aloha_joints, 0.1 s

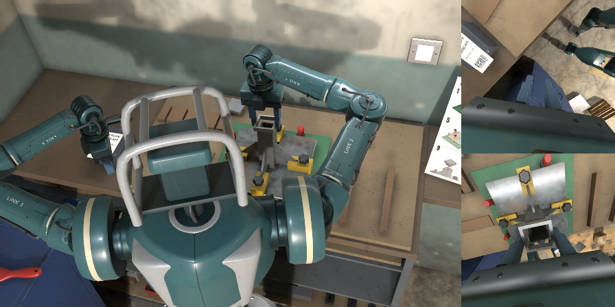R joints 97 36 -86 93 -80 103 78, 466 -168 227, -10 -5 -99, -34 -94 8, 57. L joints 114 66 -102 123 -77 93 -20, 367 268 221, 0 0 -100, -97 -24 0, 24. Torso joints 482. Base. Camera -547 -120 1280, 65 4 -76, -4 -99 -9
[1.982, 1.154, -1.788, 2.141, -1.343, 1.619, -0.351, 0.22, 1.691, 0.634, -1.497, 1.619, -1.404, 1.806, 1.355, 0.52, 0.482, 0.000, 0.000, 0.000]

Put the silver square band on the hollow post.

[1.985, 1.154, -1.786, 2.141, -1.340, 1.621, -0.351, 0.22, 1.731, 0.613, -1.571, 1.583, -1.357, 1.790, 1.335, 0.43, 0.481, 0.000, 0.000, 0.000]
